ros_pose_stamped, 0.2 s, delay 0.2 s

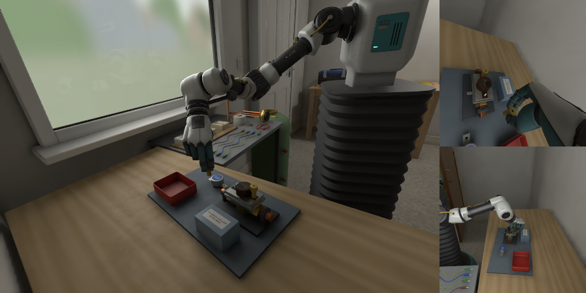R 503 -522 143, 0 0 -100, 95 32 0, 10, tips 14 35 124, 23 59 125, 6 61 125, -11 43 56, -22 42 51. Base. Camera 962 -325 412, -87 -30 -40, -29 95 -8
pose: {position: {x: 0.5031, y: -0.5217, z: 0.1435}, orientation: {x: -0.583, y: -0.813, z: -0.001, w: 0.002}}
gripper: {position: 0.0096}
thumb: {thumb_x: 0.0139, thumb_y: 0.0354, thumb_z: 0.1241}
index: {index_x: 0.0234, index_y: 0.0589, index_z: 0.1246}
middle: {middle_x: 0.0056, middle_y: 0.0612, middle_z: 0.1248}
ring: {ring_x: -0.0106, ring_y: 0.0427, ring_z: 0.0556}
little: {little_x: -0.0221, little_y: 0.0418, little_z: 0.0509}
base: {forward: 0.0000, left: 0.0000, turn_left: 0.000}

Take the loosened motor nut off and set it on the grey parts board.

pose: {position: {x: 0.5020, y: -0.5467, z: 0.1267}, orientation: {x: -0.701, y: -0.714, z: -0.003, w: 0.000}}
gripper: {position: 0.0000}
thumb: {thumb_x: 0.0163, thumb_y: 0.0490, thumb_z: 0.1198}
index: {index_x: 0.0220, index_y: 0.0523, index_z: 0.1223}
middle: {middle_x: 0.0056, middle_y: 0.0543, middle_z: 0.1218}
ring: {ring_x: -0.0108, ring_y: 0.0429, ring_z: 0.0552}
little: {little_x: -0.0216, little_y: 0.0415, little_z: 0.0513}
base: {forward: 0.0001, left: -0.0001, turn_left: 0.000}
